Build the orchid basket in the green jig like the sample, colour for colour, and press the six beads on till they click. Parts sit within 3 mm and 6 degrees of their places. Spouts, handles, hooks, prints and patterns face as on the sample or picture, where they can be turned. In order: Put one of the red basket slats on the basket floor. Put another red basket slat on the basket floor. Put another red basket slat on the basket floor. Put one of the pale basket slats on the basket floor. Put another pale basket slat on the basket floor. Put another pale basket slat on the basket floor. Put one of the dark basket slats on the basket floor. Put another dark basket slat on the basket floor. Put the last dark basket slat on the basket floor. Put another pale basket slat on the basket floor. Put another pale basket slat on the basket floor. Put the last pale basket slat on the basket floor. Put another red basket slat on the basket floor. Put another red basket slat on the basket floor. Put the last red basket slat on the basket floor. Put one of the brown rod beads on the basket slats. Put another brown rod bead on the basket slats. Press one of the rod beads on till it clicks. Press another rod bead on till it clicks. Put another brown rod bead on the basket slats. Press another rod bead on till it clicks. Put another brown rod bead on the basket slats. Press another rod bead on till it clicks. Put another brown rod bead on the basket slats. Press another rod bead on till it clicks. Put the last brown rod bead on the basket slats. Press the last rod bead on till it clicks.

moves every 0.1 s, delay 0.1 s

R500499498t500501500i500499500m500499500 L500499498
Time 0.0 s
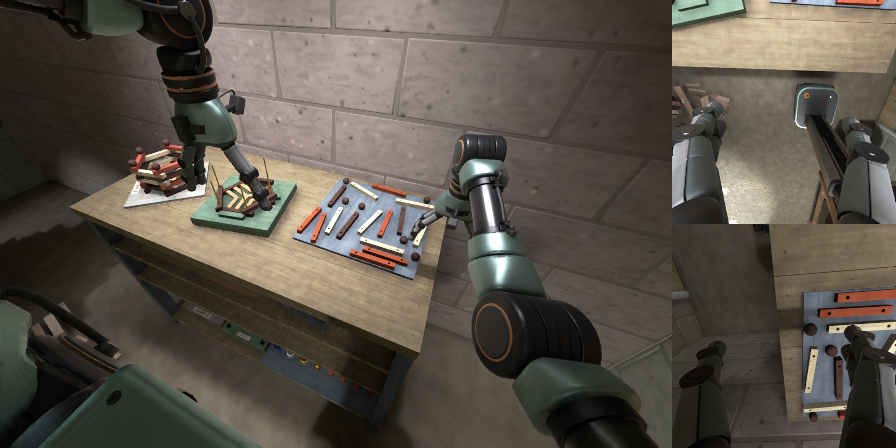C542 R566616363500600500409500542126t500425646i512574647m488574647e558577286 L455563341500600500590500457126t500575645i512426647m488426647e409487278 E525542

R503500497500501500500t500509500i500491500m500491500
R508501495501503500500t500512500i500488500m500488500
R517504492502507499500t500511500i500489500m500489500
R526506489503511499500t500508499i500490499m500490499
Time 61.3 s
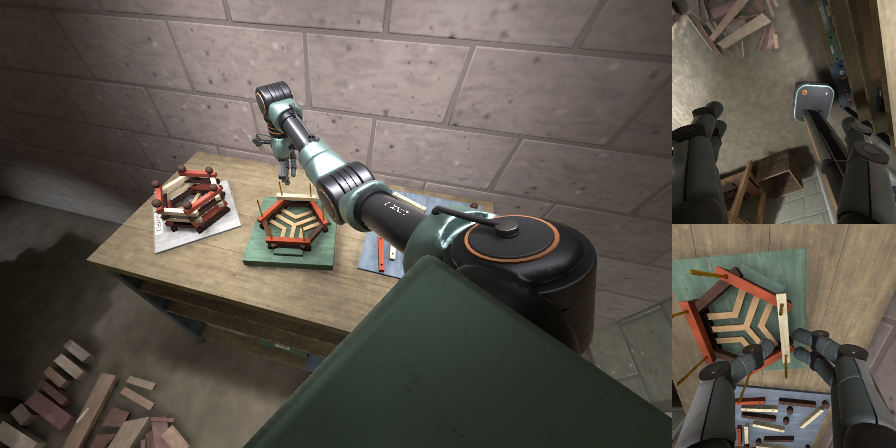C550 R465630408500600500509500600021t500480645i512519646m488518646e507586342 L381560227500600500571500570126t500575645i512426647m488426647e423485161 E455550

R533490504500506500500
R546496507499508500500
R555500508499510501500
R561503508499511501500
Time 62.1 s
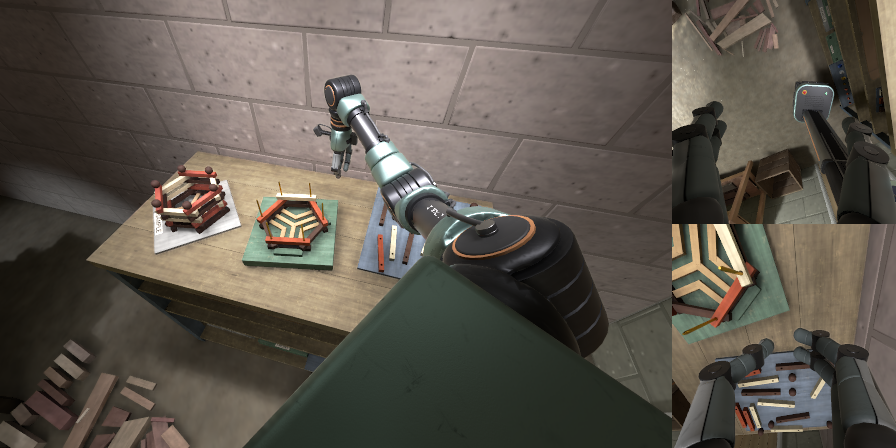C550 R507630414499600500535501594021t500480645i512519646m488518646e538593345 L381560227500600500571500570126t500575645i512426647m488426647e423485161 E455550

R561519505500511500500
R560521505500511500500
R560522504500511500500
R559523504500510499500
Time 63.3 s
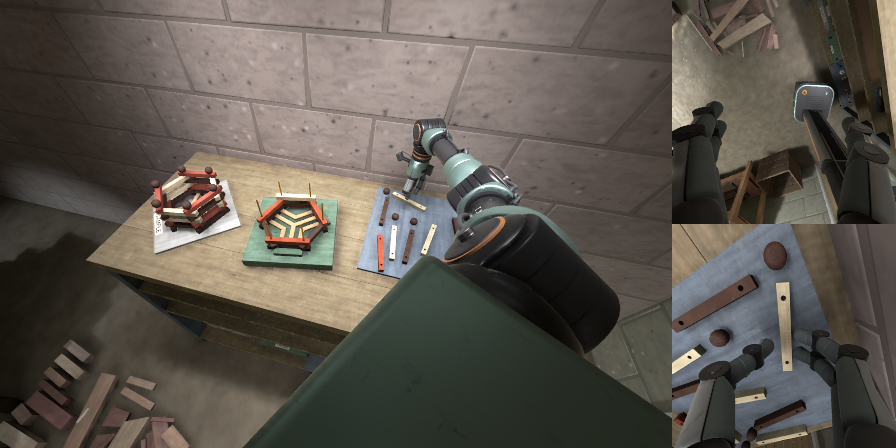C550 R566659420500600499565500576021t500480645i512519646m488518646e570588341 L380560227500600500571500571126t500575645i512426647m488426647e423485162 E455550

R501500498501500500500
R500498499
hold
R500499499
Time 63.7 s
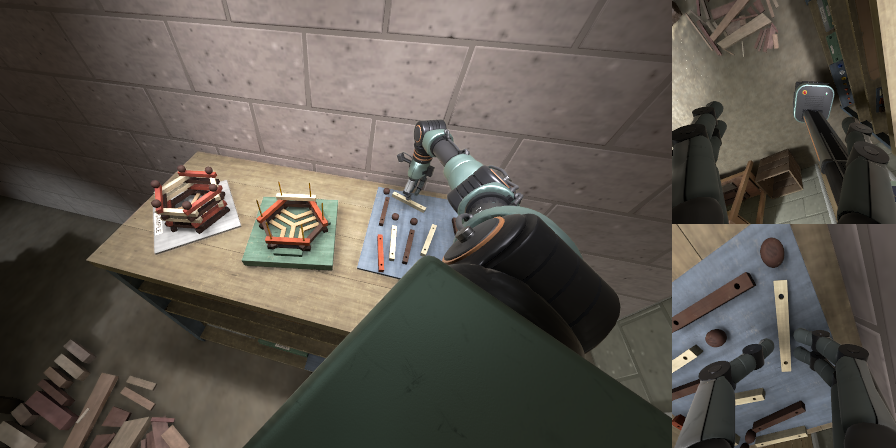C550 R567660420500600500565500576021t500480645i512519646m488518646e571589341 L380560227500600500571500570126t500575645i512426647m488426647e423485162 E455550

R499502499
R499506499
R500509498
R500512498
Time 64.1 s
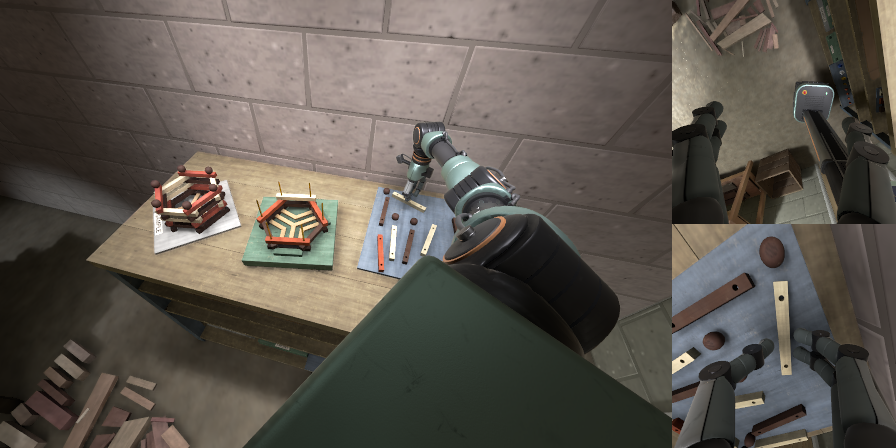C550 R567663420500600500565500576021t500480645i512519646m488518646e569589341 L380560227500600500571500570126t500575645i512426647m488426647e423485162 E455550

R500511499
R500510499t500504500i500497500m500496500
R500507499t500505500i500496500
R500504499i500496500m500495500
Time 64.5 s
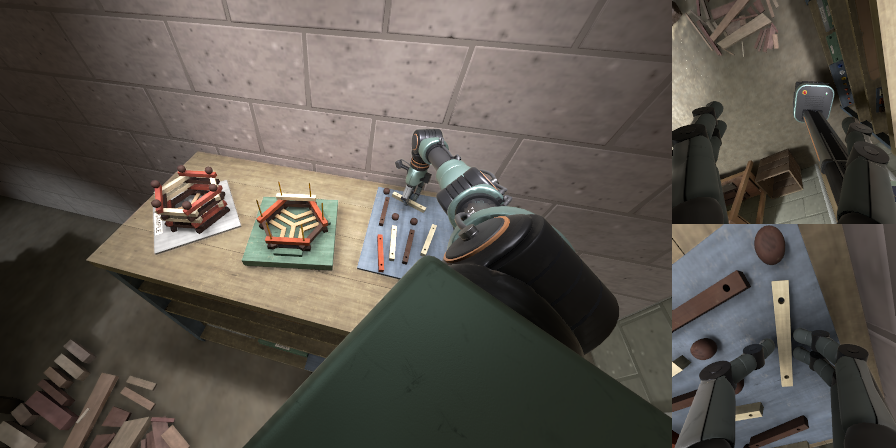C550 R567667420500600500565500576016t500483645i512517646m488516646e566590342 L380560227500600500571500570126t500575645i512426647m488426647e423485162 E455550

Rt500505500i500496500m500495500
Rt500499500i500496500m500500501
Rt500501500i500499500m500499500
Rt500511495i500493497m500492496
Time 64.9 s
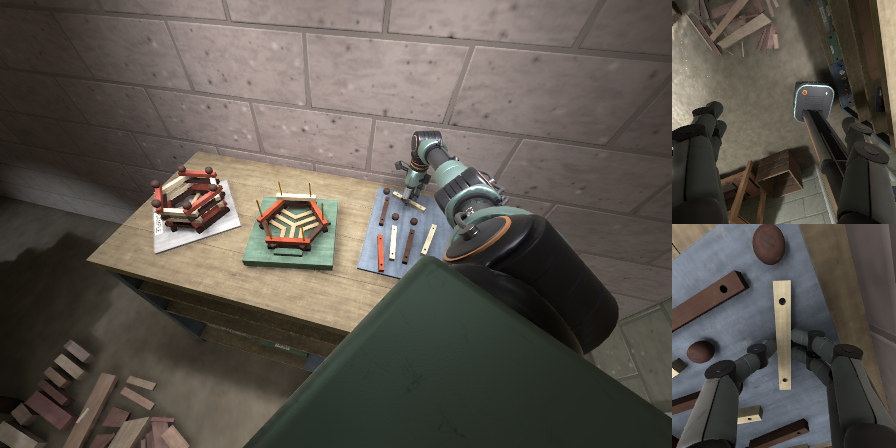C550 R567668420500600500565500576014t500484646i512515647m488515647e565590342 L380560227500600500571500570126t500575645i512426647m488426647e423485162 E455550

Rt500521490i500487494m500485493
Rt500526486i500481492m500480491
Ri500482492
hold
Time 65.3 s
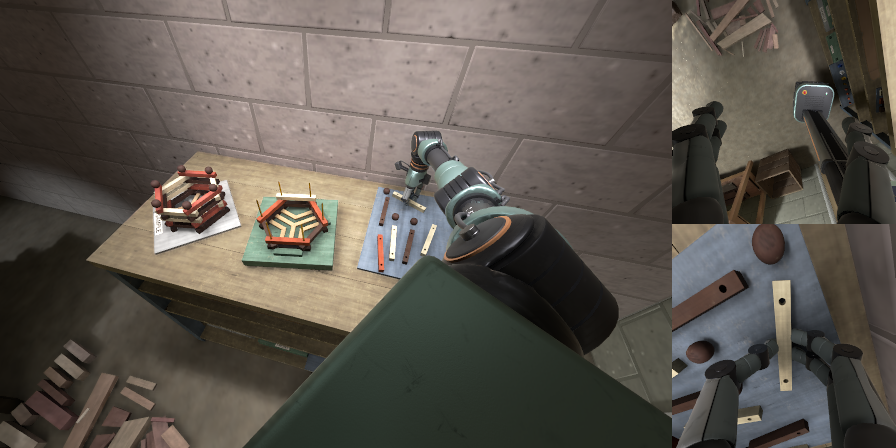C550 R567668420500600500565500576009t500487645i512514646m488513646e565590342 L380560227500600500571500570126t500575645i512426647m488426647e423485162 E455550

R499498498
Ri500481491
hold
hold
R500497499 L500498498
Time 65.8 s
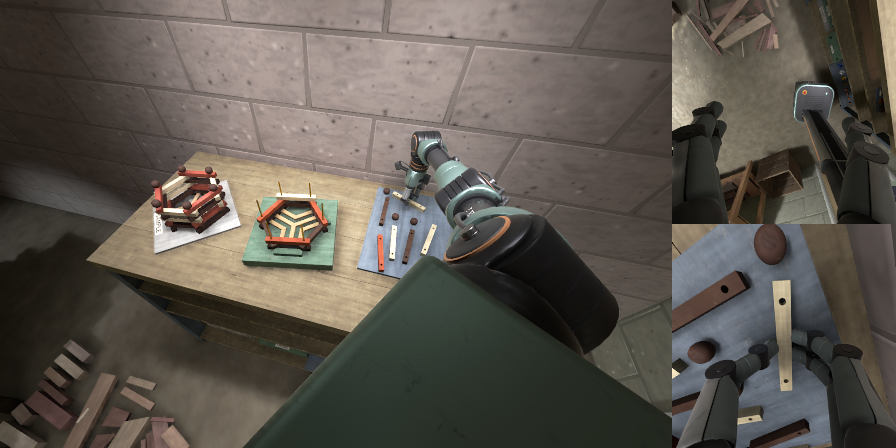C550 R566668420500600500565500576009t500487644i512513646m488513646e565591342 L380560227500600500571500570126t500575645i512426647m488426647e423485162 E455550

R500492499e499493501 L500493498e500493502
R501484499e498485501 L500485498e500485502
R501477498e500480500 L501479498e501479502
R500474498e503479499 L501475498e502477502
